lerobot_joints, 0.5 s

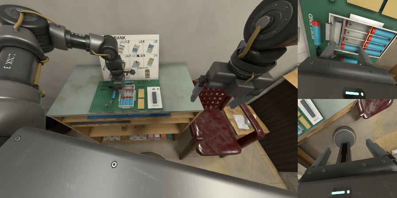R joints 153 21 -118 135 -46 39 -155, 336 -147 1171, 0 0 -100, 0 -100 0, 110. L joints 105 35 -122 105 -65 8 -98, 511 277 921, -2 0 -100, -97 -25 2, 71. Torso joints 744. Base. Camera 120 15 1430, 57 12 -81, 21 -98 0
{"right_j1.pos": 152.6, "right_j2.pos": 21.3, "right_j3.pos": -117.9, "right_j4.pos": 135.3, "right_j5.pos": -45.9, "right_j6.pos": 39.2, "right_j7.pos": -154.8, "right_grip.pos": 100, "left_j1.pos": 105.3, "left_j2.pos": 34.6, "left_j3.pos": -121.7, "left_j4.pos": 104.6, "left_j5.pos": -65.0, "left_j6.pos": 7.5, "left_j7.pos": -97.5, "left_grip.pos": 64, "t1.pos": 744.4, "forward.pos": 0.0, "left.pos": 0.0, "turn_left.pos": 0.0}

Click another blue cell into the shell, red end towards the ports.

{"right_j1.pos": 152.6, "right_j2.pos": 21.1, "right_j3.pos": -117.9, "right_j4.pos": 135.0, "right_j5.pos": -46.0, "right_j6.pos": 39.3, "right_j7.pos": -154.9, "right_grip.pos": 100, "left_j1.pos": 109.5, "left_j2.pos": 39.0, "left_j3.pos": -121.0, "left_j4.pos": 109.8, "left_j5.pos": -67.5, "left_j6.pos": 8.2, "left_j7.pos": -97.2, "left_grip.pos": 64, "t1.pos": 744.1, "forward.pos": 0.0, "left.pos": 0.0, "turn_left.pos": 0.0}
